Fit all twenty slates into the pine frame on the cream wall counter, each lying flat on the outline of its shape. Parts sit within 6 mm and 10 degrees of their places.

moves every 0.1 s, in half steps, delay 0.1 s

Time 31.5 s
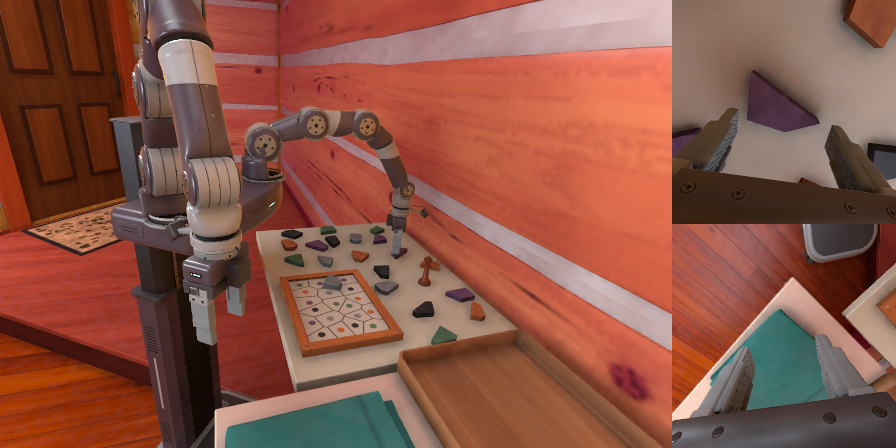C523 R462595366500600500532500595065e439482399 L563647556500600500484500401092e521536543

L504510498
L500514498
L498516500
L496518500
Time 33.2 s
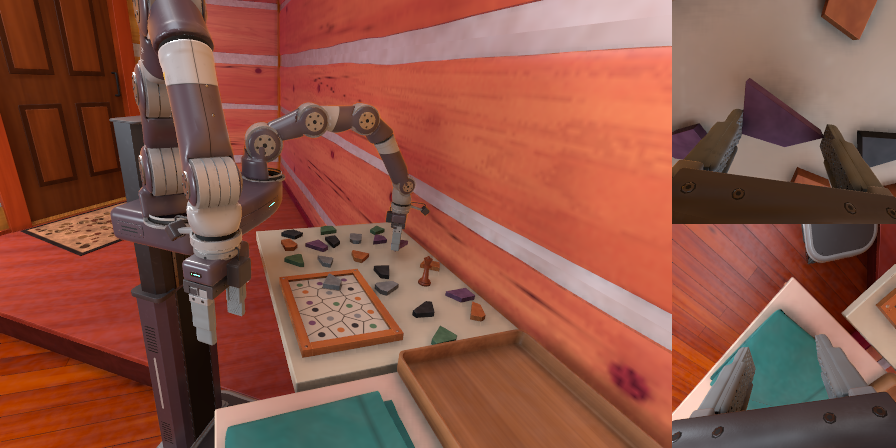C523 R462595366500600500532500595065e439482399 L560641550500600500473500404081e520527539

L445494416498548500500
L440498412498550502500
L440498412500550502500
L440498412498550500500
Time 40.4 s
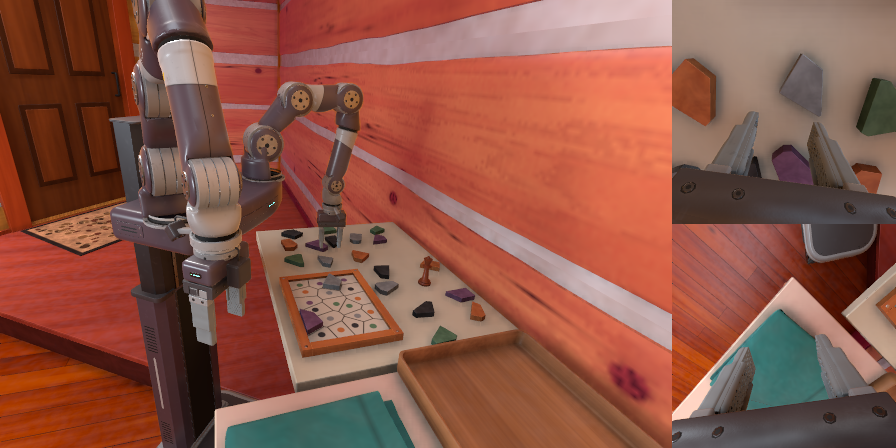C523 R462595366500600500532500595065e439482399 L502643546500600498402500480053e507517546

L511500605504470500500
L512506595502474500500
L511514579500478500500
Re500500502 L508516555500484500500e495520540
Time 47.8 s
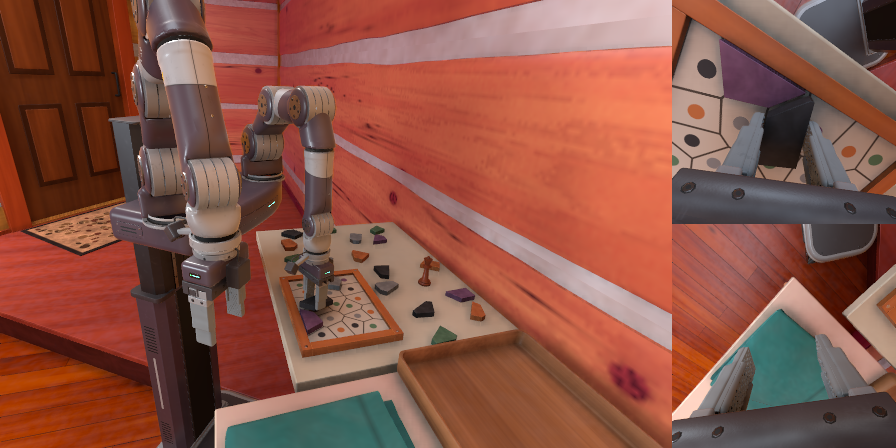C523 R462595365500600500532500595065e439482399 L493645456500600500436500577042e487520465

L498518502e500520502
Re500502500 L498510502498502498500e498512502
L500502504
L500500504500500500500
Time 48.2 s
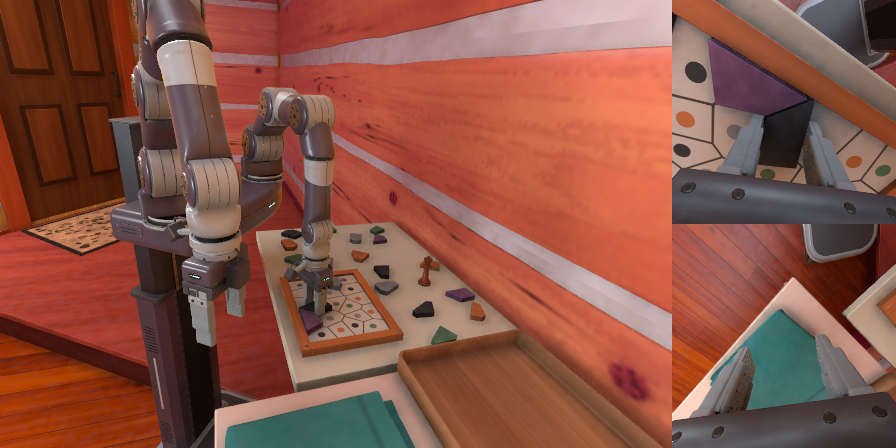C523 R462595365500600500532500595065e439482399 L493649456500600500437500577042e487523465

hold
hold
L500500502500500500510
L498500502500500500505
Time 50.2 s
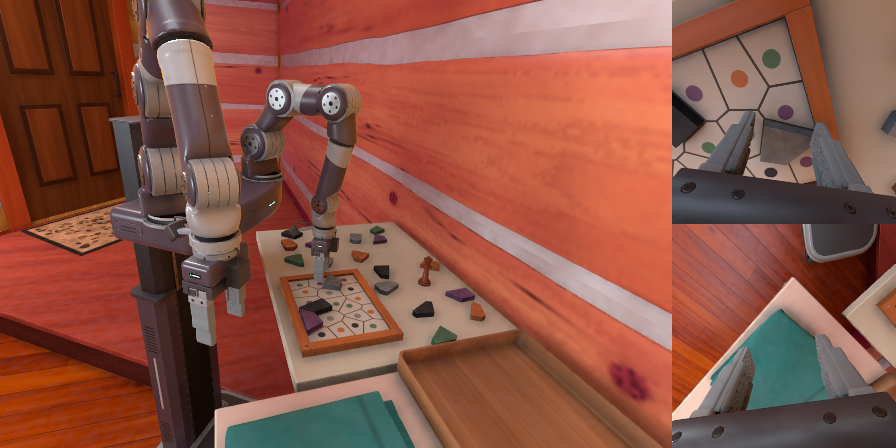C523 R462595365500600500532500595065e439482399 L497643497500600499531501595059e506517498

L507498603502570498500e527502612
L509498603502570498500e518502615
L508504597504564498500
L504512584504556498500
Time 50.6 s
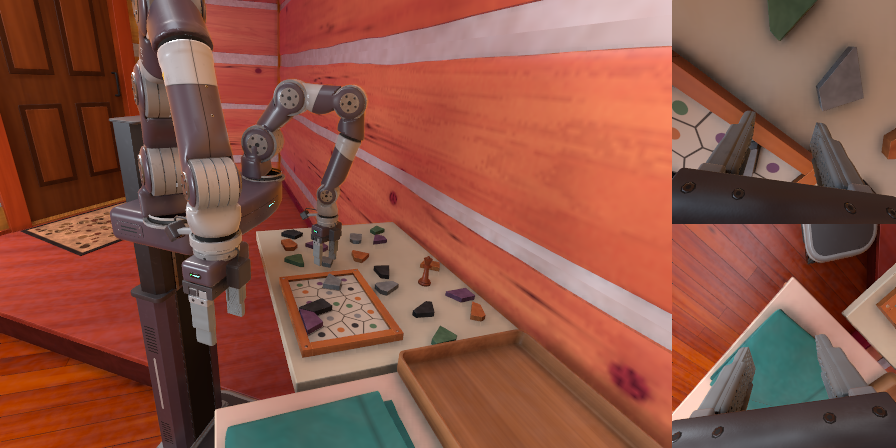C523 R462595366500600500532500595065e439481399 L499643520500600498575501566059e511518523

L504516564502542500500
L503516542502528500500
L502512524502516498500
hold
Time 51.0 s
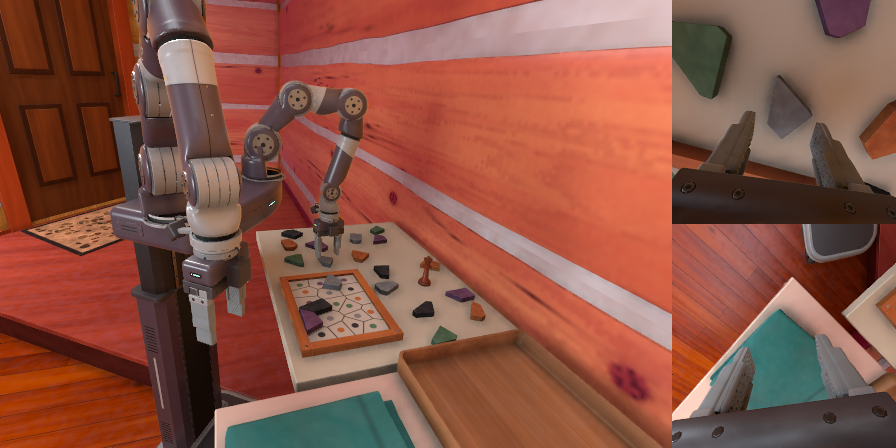C523 R462595366500600500532500595065e439481399 L499646531500600499590501543059e510521535

L500500502502500500500
hold
L498498500
L498504502
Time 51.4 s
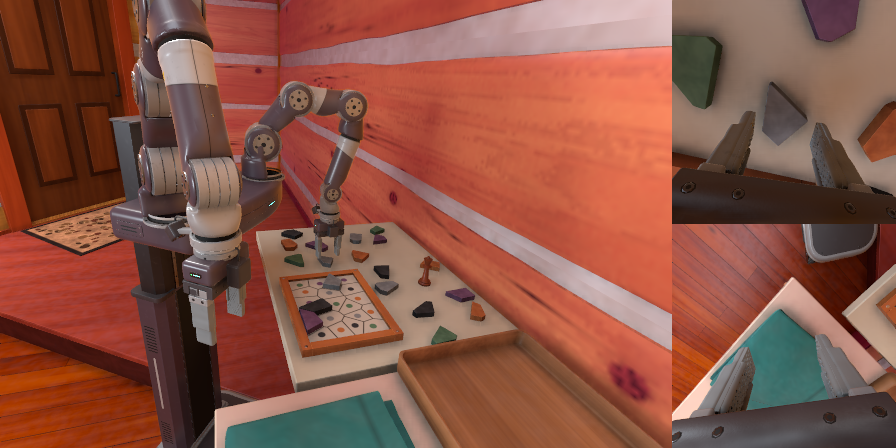C523 R462595366500600500532500595065e439481399 L500647533500600500591500541059e511521535

L500514504
L502522504
L500524502
L498518500
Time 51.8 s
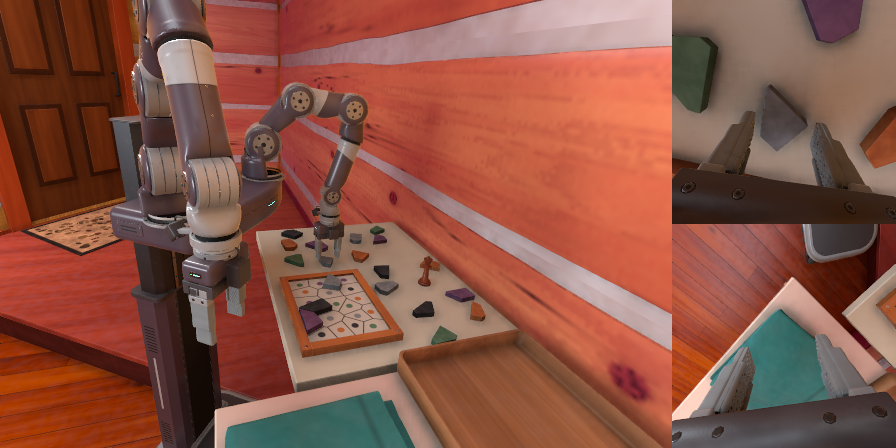C523 R462595366500600500532500595065e439481399 L500650533500600500591500541059e512525536

L498508500
hold
hold
L498498502500500500481
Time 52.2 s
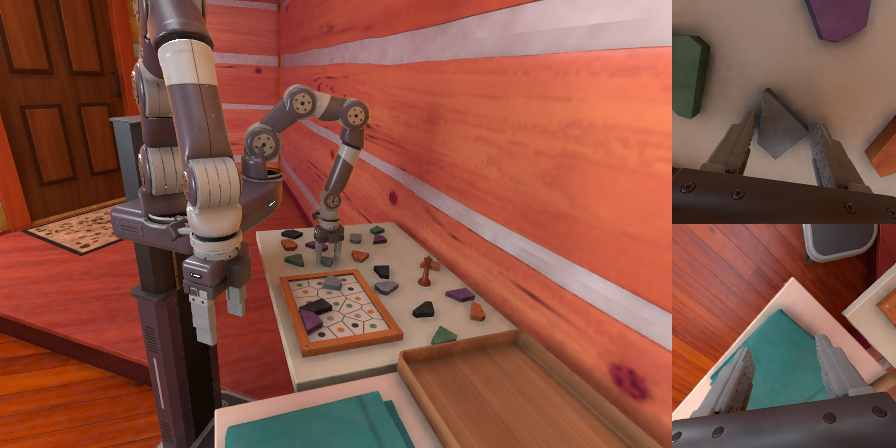C523 R462595366500600500532500595065e439481399 L500653533500600500591500541059e512527536

hold
hold
hold
L498496500
L498478500
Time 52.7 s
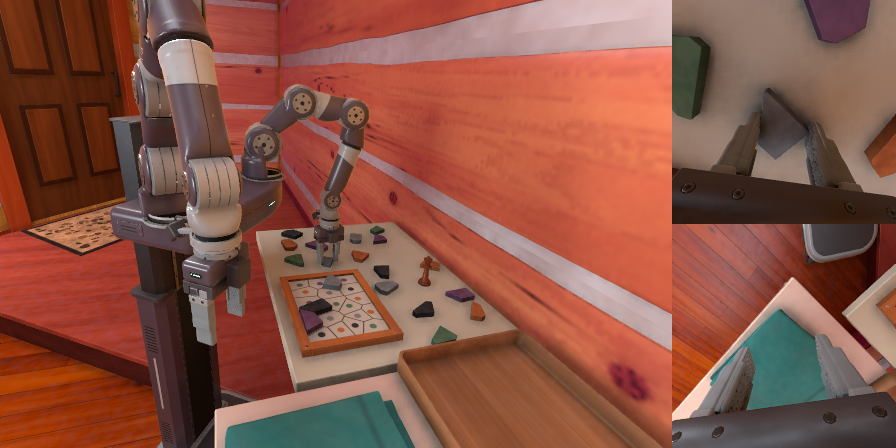C523 R462595366500600500532500595065e439481399 L500652533500600500591500541048e512527536

L500458500
L503456492500498500500
L503462480500494500500
L510470463500488500500
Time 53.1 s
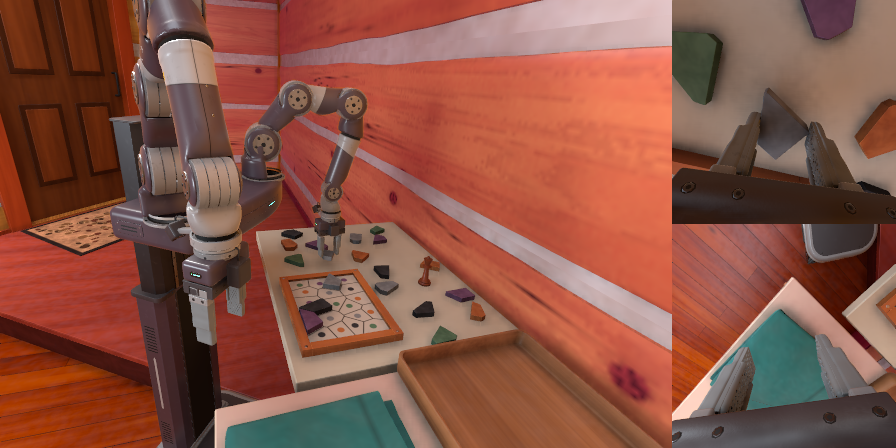C523 R462595366500600500532500595065e439481399 L500645532500600500591500542048e510520535

L518478445500484500500
L523488425500478500500
L526496410498474500500
L526498404498472500500
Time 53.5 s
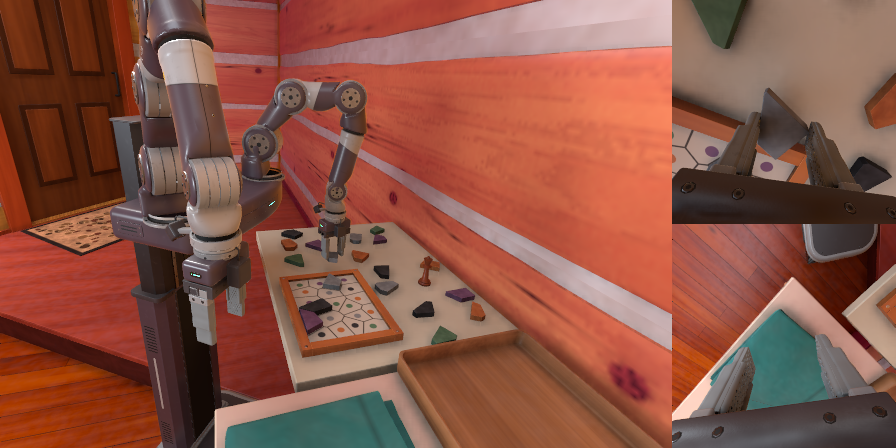C523 R462595366500600500532500595065e439481399 L505641518500600501584500555048e510515520

L528498404498472500500
L528500406498472500500
Re500500502 L528500408498470500500e493504425
Re500502502 L530498406498470498500e495504429
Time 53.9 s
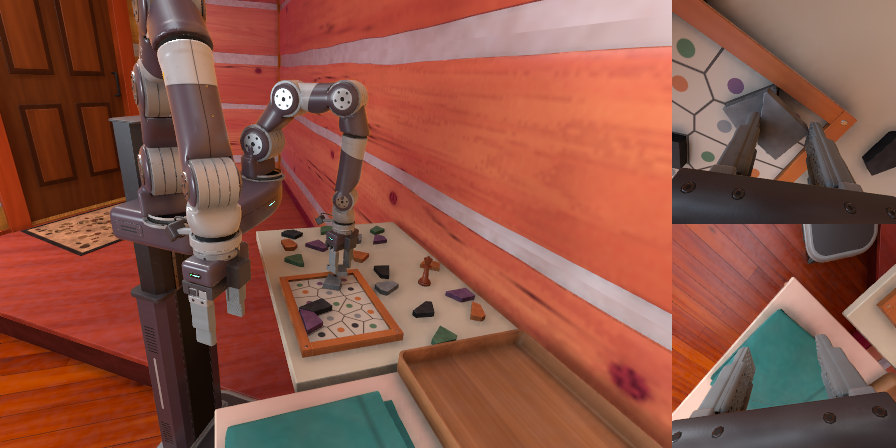C523 R462595366500600500532500595065e439481399 L512641493500600501568500574048e507514495

L530500406498472498500e486508437
L532500406500472500500e482512445
L532496404500472500500e479514449
L528496410498472498500e485516455
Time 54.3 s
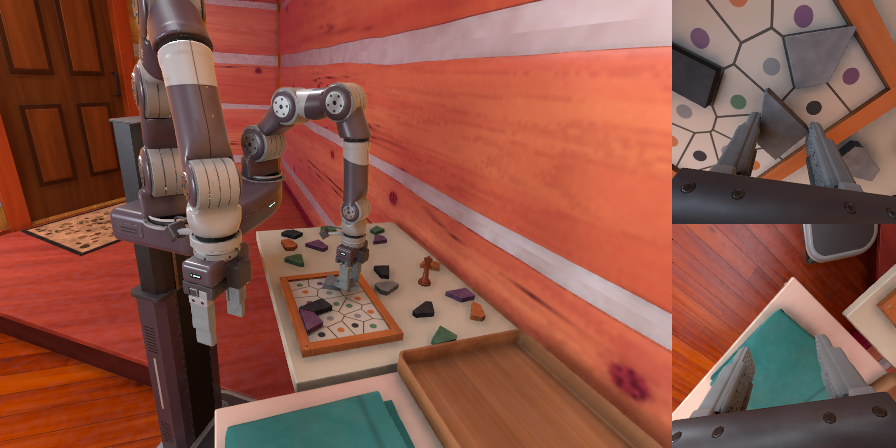C523 R462595366500600500532500595065e438482400 L518641475500600501552499585048e505516485

Re500500500 L523500419498476500500e489520461
L520506435498480500500
L515510453498486500500
L510510473498492500500
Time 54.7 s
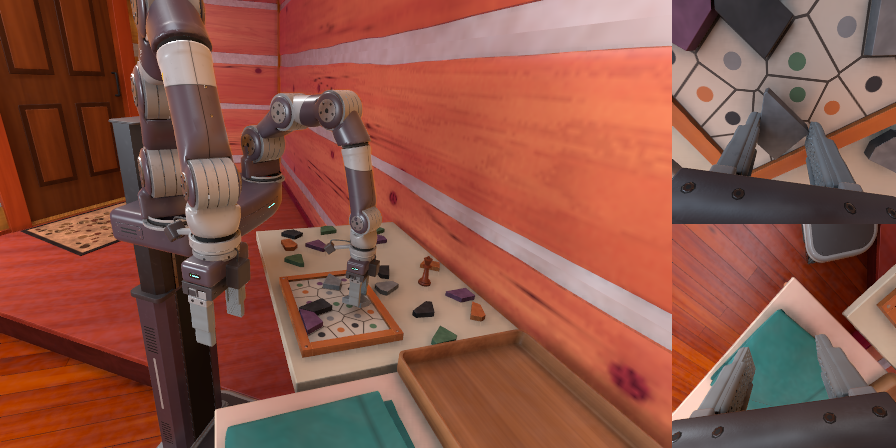C523 R462595365500600500532500595065e438482400 L523642458500600501537500593048e502520476

L505508488498494498500
L500504496
L498500502500500500500
hold
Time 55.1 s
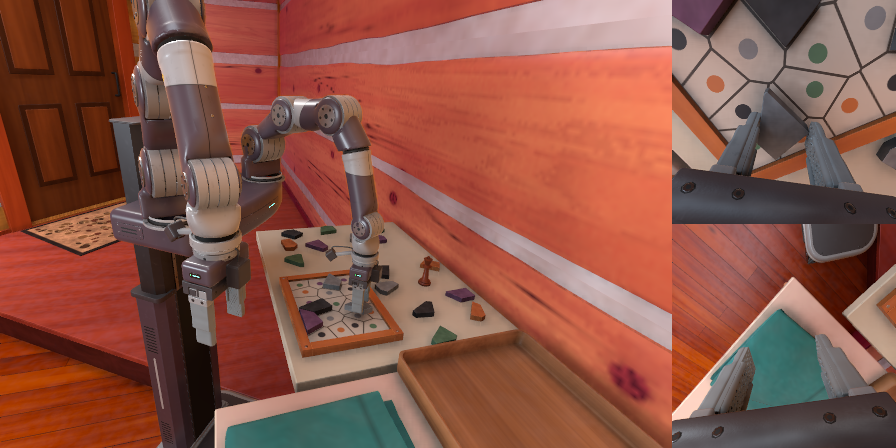C523 R462595366500600500532500595065e438482400 L524643455500600500534500594048e502523474

hold
L502502504
L504506504
L502514504
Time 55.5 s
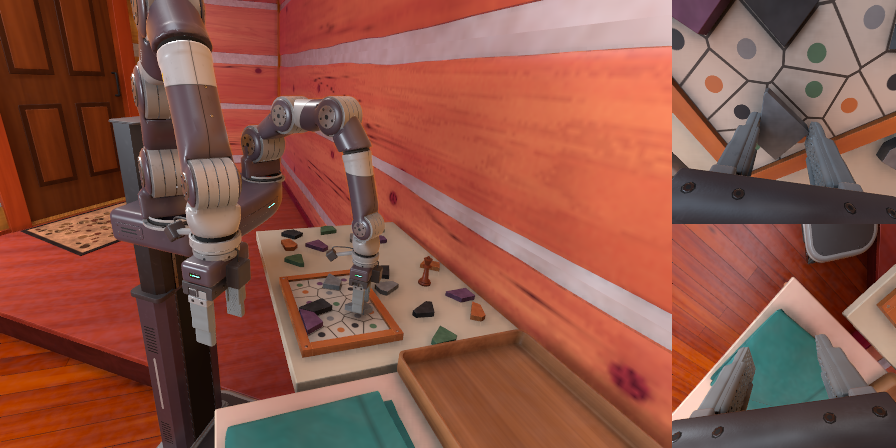C523 R462595365500600500532500595065e438482400 L524644455500600500534500594048e502523474

L500520502
L498520502
L498514502
L498506502
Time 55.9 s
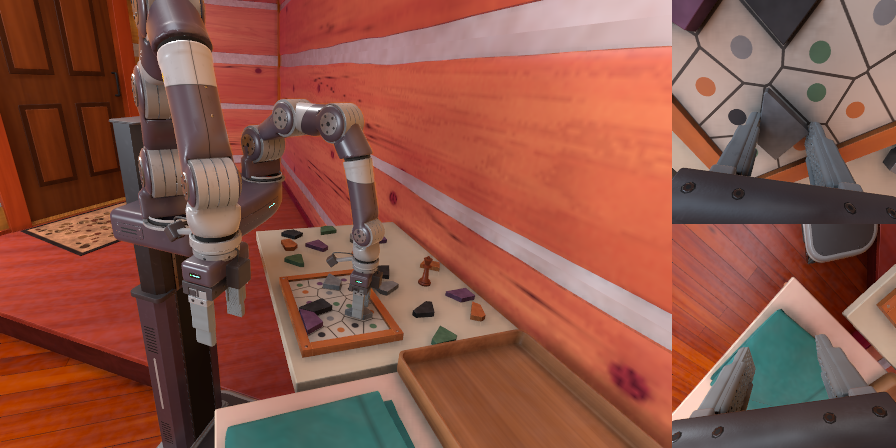C523 R462595365500600500532500595065e438482400 L525648455500600500534500594048e503527473

hold
L500500504
L500500504
L500500504500500500510
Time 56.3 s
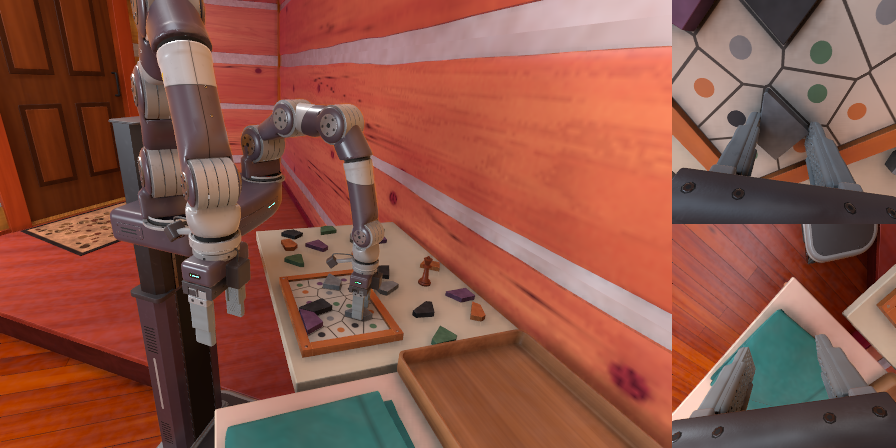C523 R462595365500600500532500595065e438482400 L525649455500600500534500594048e504528473

L498500502500500500505
L498496502
L500480502
L500466504
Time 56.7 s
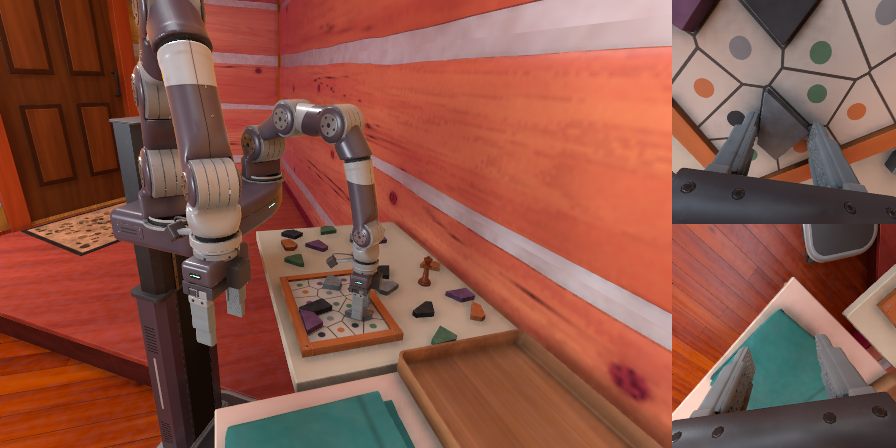C523 R462595365500600500532500595065e438482400 L525647455500600500534500594053e503526473

L499470512500494500500
L502482524500488500516
L507490545500480500500
L510496567500468500500
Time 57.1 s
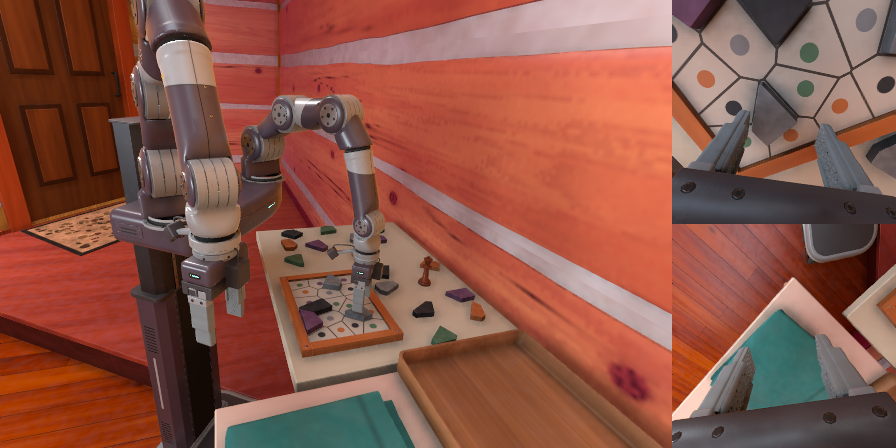C523 R462595365500600500532500595065e438482400 L525643459500600500528500596069e503522475

L512498587500458500500
L513500603500450500500
L517498609500446500500
L517498611500446500500
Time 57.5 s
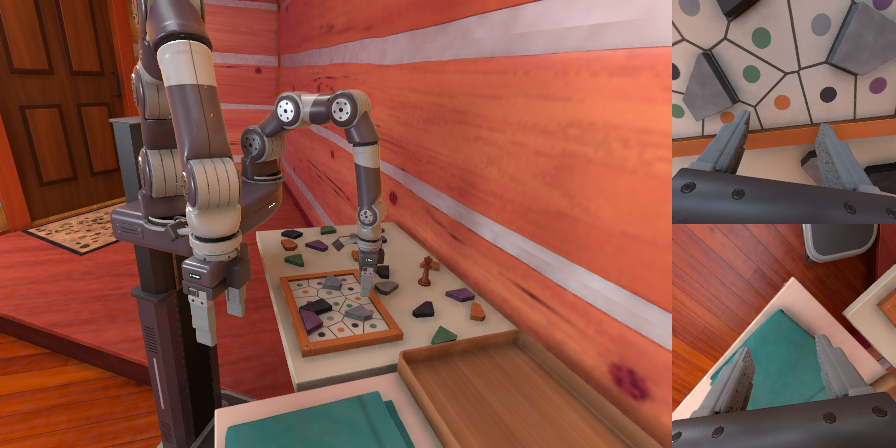C523 R462595366500600500532500595065e438482400 L528643479500600499494501600069e509520487

L515500611502446500500
L515500611502446500500
L517498609502446498500
L517498609502448500500
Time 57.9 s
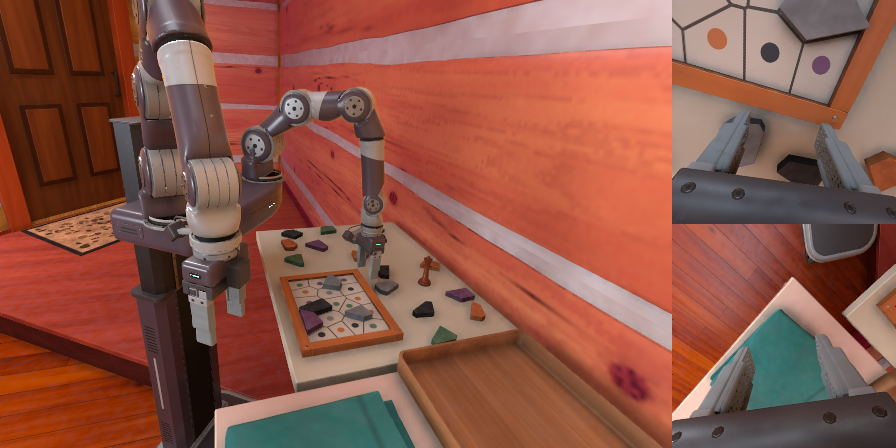C523 R462595366500600500532500595065e438482400 L532643503500600499454501589069e514519505

L515500611500448500500
L515500611500446500500
L517500611502446500500
L517498611502446500500
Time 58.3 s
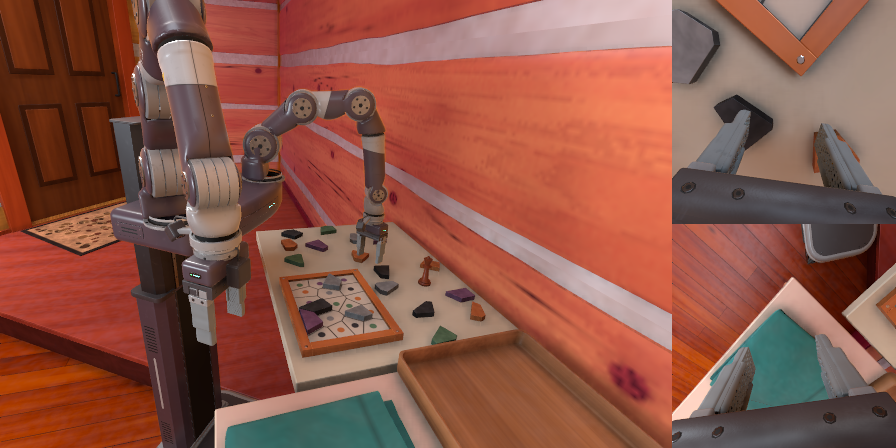C523 R462595366500600500532500595065e438482400 L536643527500600499422501563069e516519524

L517498609502446498500
L515500609502446500500
L517498609502446500500
L517498611502446500500
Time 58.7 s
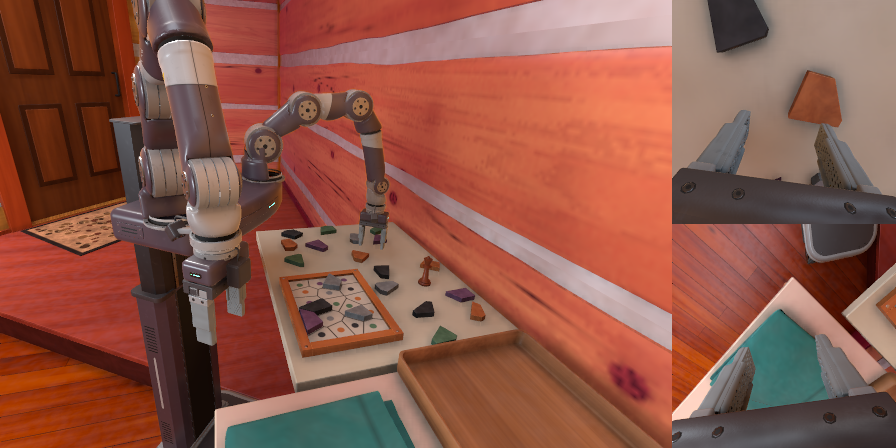C523 R462595366500600500532500595065e438482400 L540643554500600499402500521069e514522545

L517498611502446500500
L515500609502446500500
L517498609504446500500
L517498609504446500500
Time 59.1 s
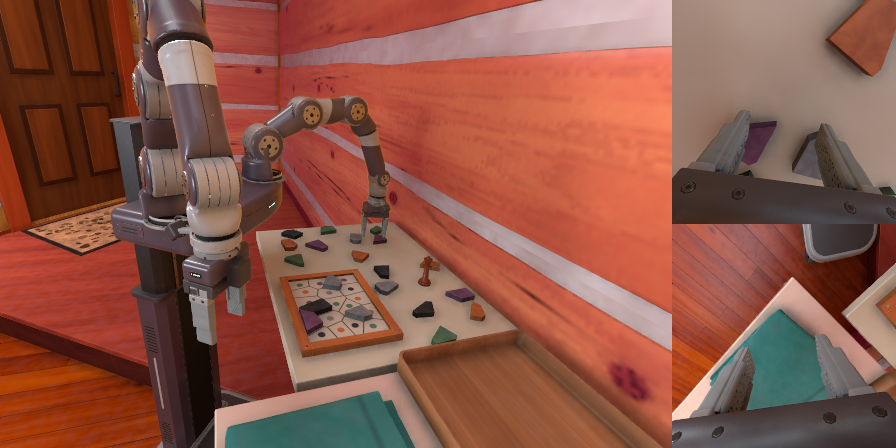C523 R462595366500600500532500595065e438482400 L544643578500600499402500479069e511528559

L517498609502446500500
L515500607502448498500
L514506595502454498500
L513512579502462500500
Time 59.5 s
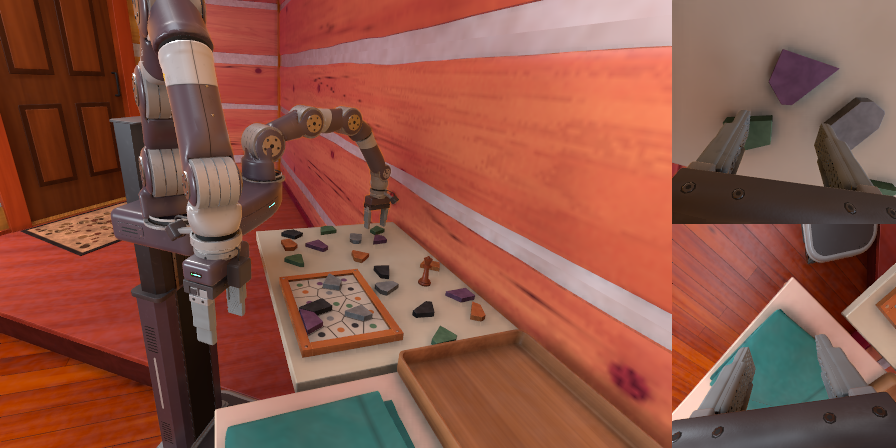C523 R462595366500600500532500595065e438482400 L547644601500600499418499443069e508539570

L508516557502472500500
L504514532502482498500
L501506514
hold
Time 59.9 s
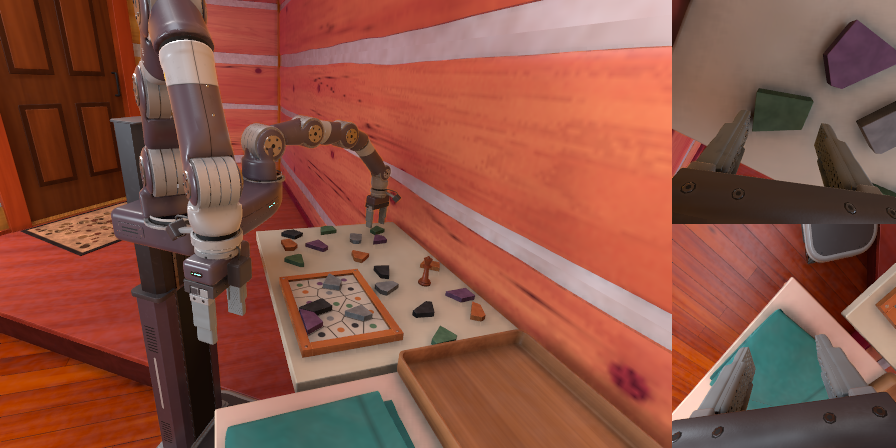C523 R462595366500600500532500595065e438482400 L549647610500600499427499432069e507548573

L500498500502500500500
hold
hold
hold
hold
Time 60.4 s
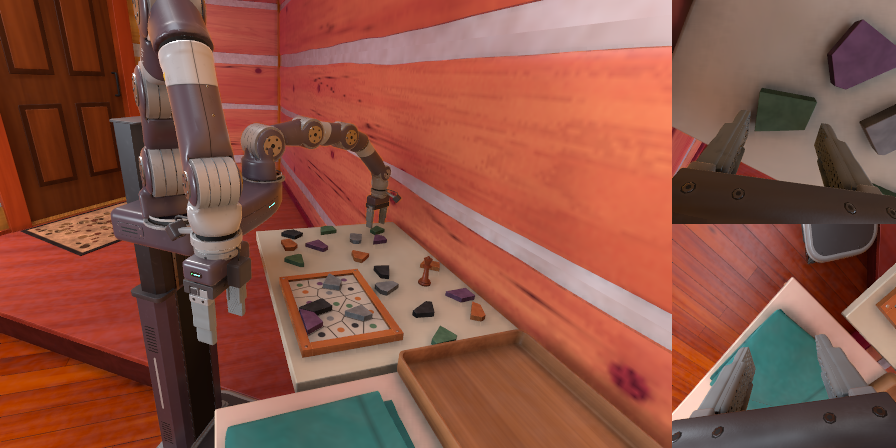C523 R462595366500600500532500595065e438482400 L549647610500600500427500432069e507549573

L496496496
hold
hold
hold
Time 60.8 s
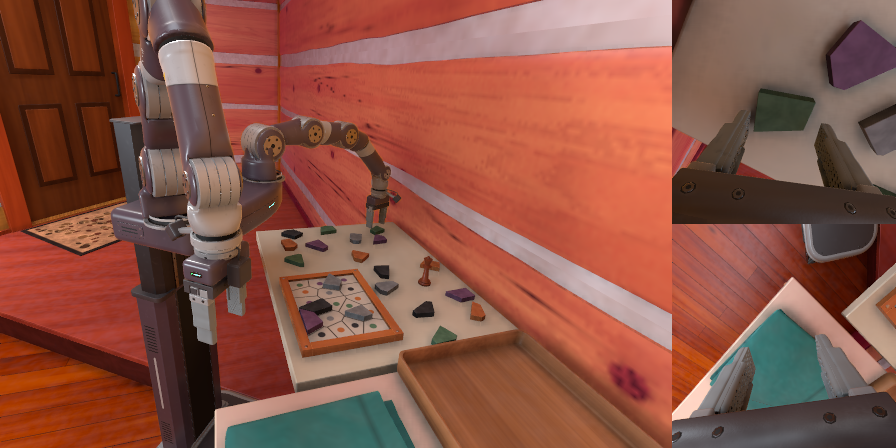C523 R462595366500600500532500595065e438482400 L549647610500600500427500432069e507549573

L500500500
L502504500
L502510500
L500512498
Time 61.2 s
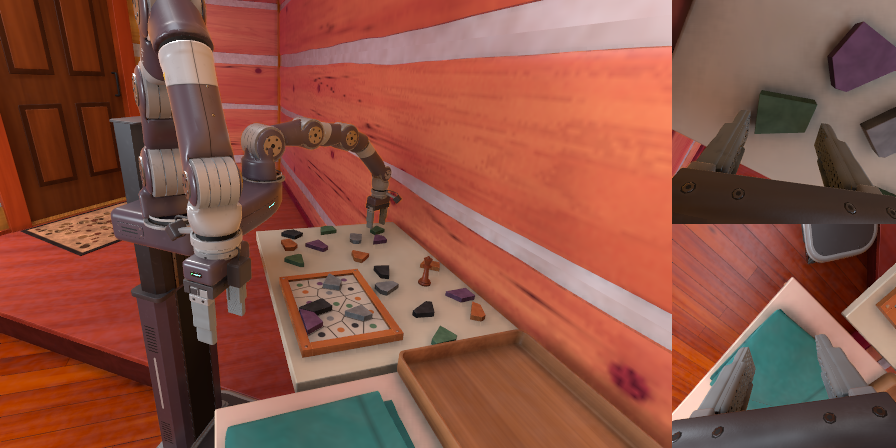C523 R462595366500600500532500595065e438482400 L550648610500600500427500432069e507550573

L498516498
L496518500
L496512500
L498502500500500498481
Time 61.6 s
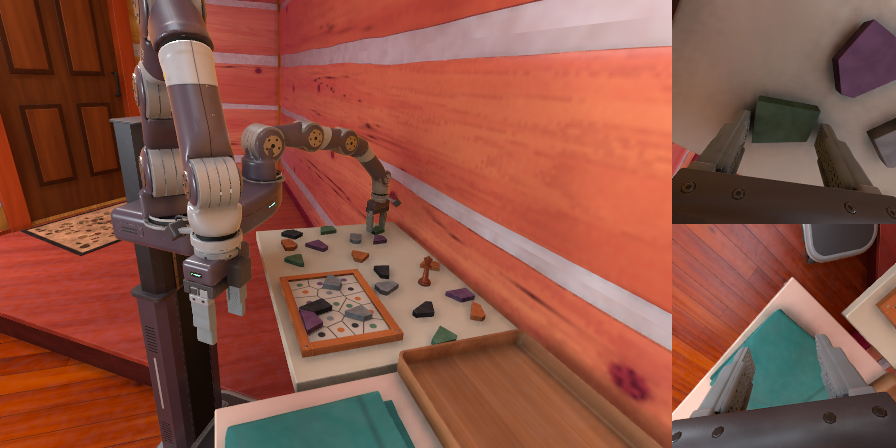C523 R462595366500600500532500595065e438482400 L549652610500600500427500432069e507554573

hold
hold
hold
L498494498500500500491
L498476498
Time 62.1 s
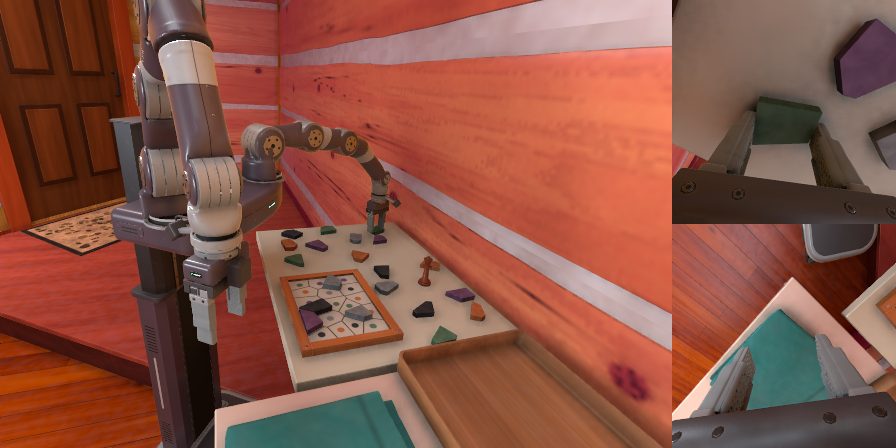C523 R462595366500600500532500595065e438482400 L550652610500600500427500432058e507554573

L496456498500502500500
L493452491500508500500
L487458481500514500500
L478468464500528500500
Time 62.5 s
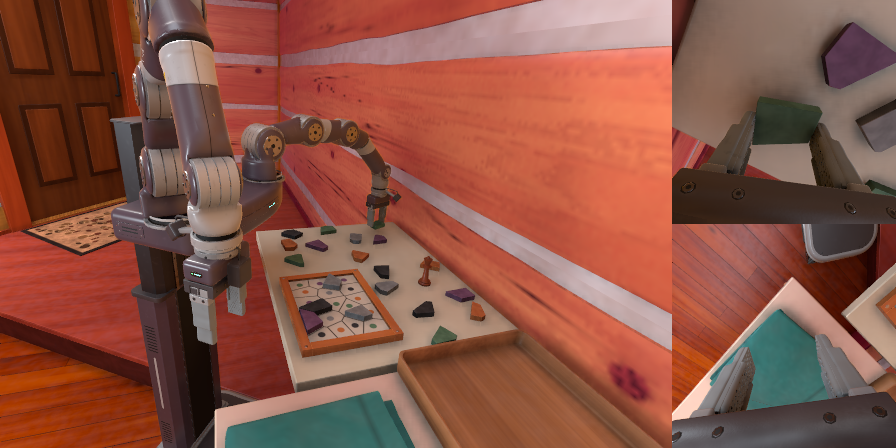C523 R462595366500600500532500595065e438482400 L549644609501600500424501435058e507546573

L468478446500544502500
L457486427500560502500
L450492414498570500500
L446496410498574500500
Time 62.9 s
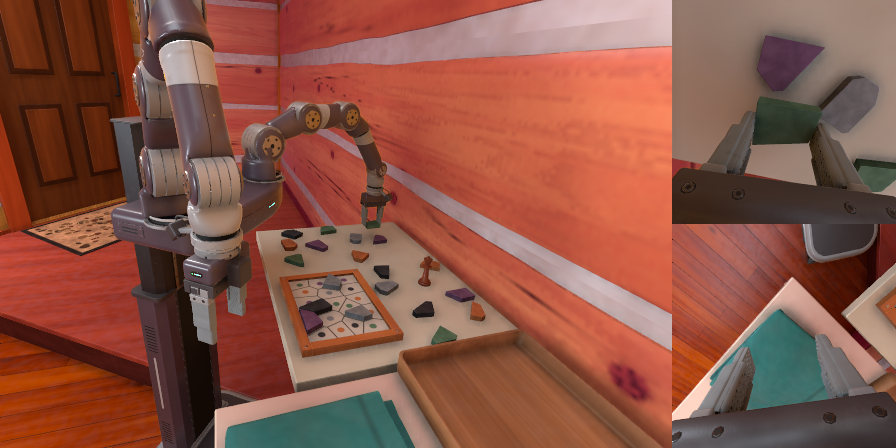C523 R462595366500600500532500595065e438482400 L540641593501600501403501474058e506528567

L446498408498576502500
L446498408498576502500
L448498408498576502500
Re500500498 L448498408500576500500e508470462
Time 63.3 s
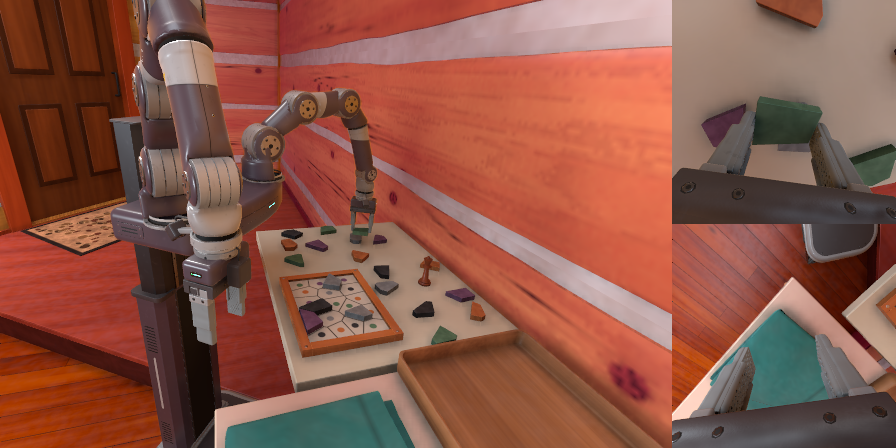C523 R462595366500600500532500595065e438482400 L530641575501600500403500525058e506521561

L446498410500574500500
L448498410498574502500
L446500410498576502500
L446498410500576500500
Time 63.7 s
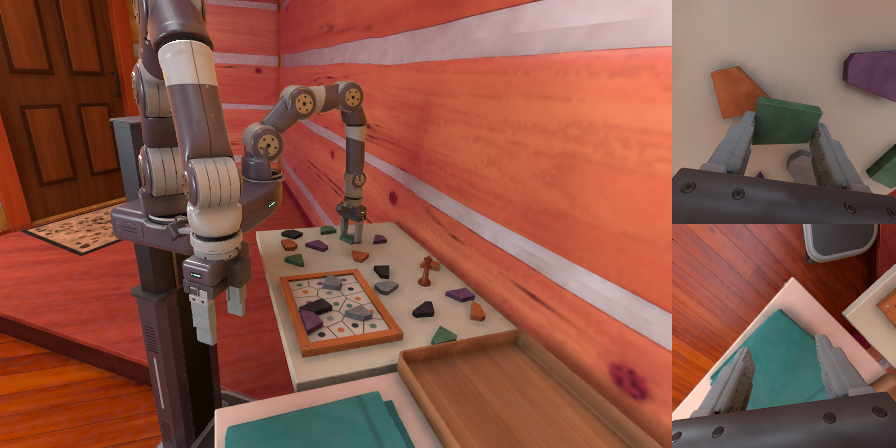C523 R462595366500600500532500595065e439482400 L517641553500600500439500579058e508515549

L448498408500574500500
L448498408500574502500
L446500410498576502500
L446500410498576500500
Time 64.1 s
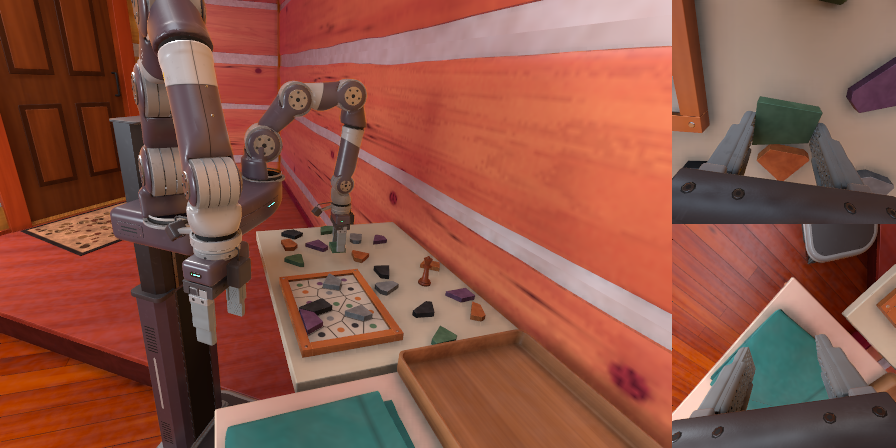C523 R462595366500600500532500595065e438482400 L507640535500600501485499599058e509514537

L448498410498574500500
L448500410498574500500e505510398
L448500410498576500500
L446500410498576502500
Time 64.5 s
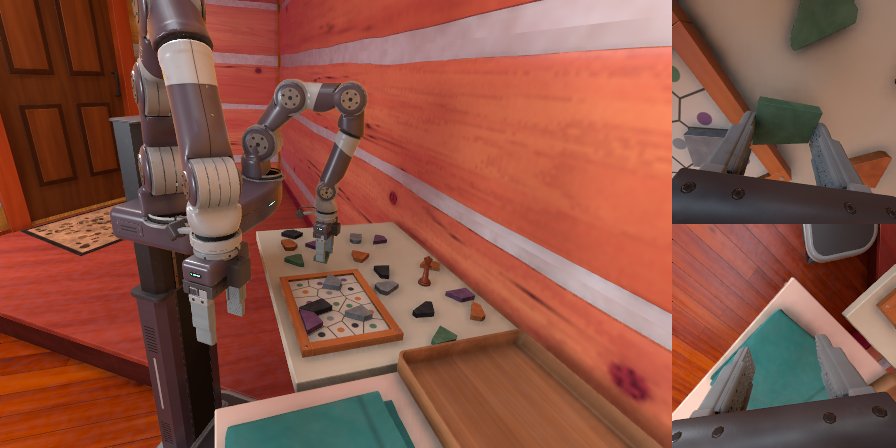C523 R462595366500600500532500595065e439481399 L494640513501600501548499588058e510516509

L446500410498574502500
L449500416498570502500
L455500425498564502500
L464506439498552502500
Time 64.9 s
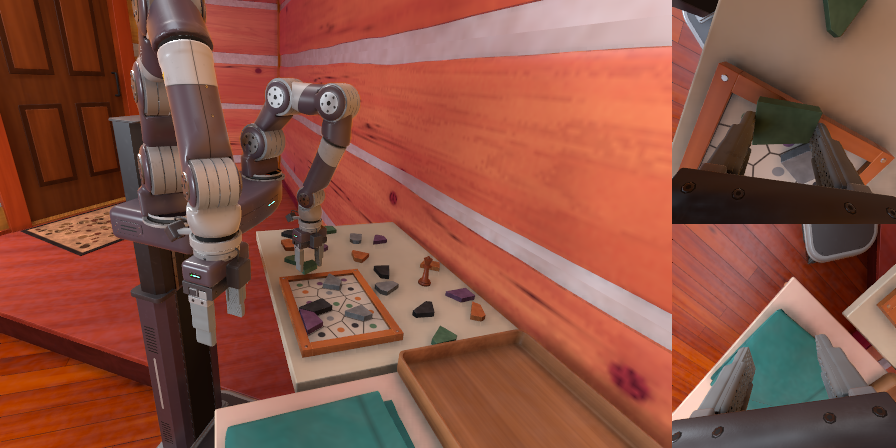C523 R462595365500600500532500595065e439481399 L485641496500600501583499556058e501517488

L475510454496538500500
L484512473498524500500
L491510485498512502500
hold
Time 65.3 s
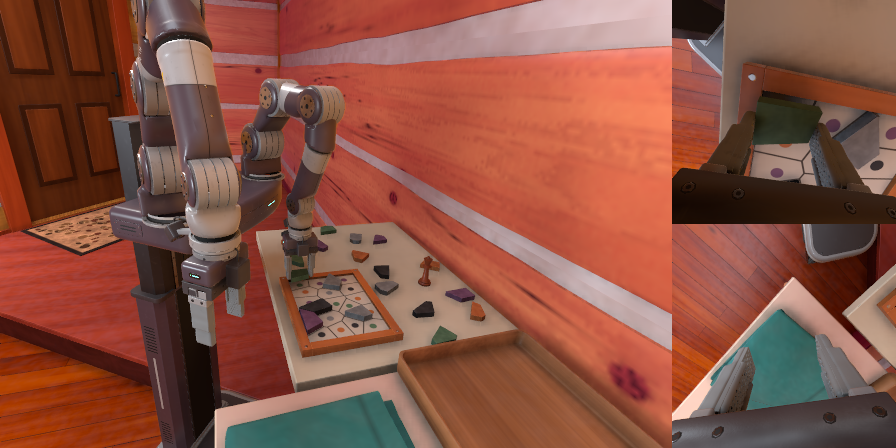C523 R462595365500600500532500595065e439482399 L479643487500600500595500532058e492519474

L500500500500500500500
hold
hold
hold
hold
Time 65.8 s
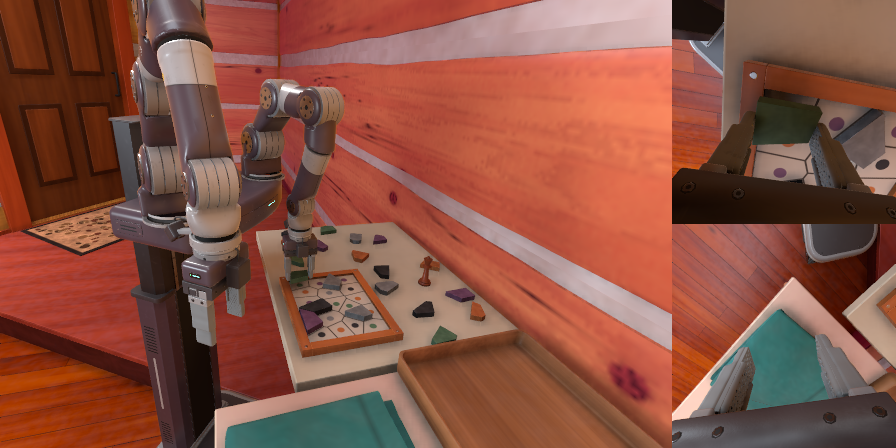C523 R462595365500600500532500595065e439482399 L479643487500600500595500532058e491519474

L500500504
hold
L500500504
hold
hold
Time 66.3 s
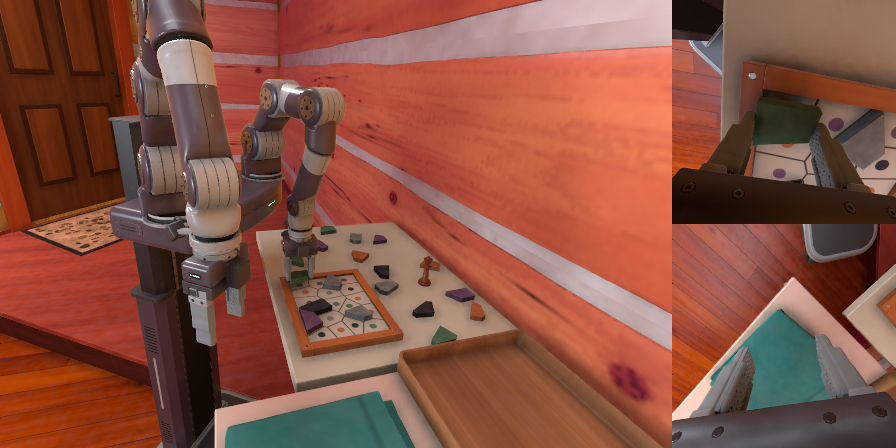C523 R462595365500600500532500595065e439482399 L480643487500600500595500532058e492519474

L500502504
L502506506500502500500
L502516506
L500522504
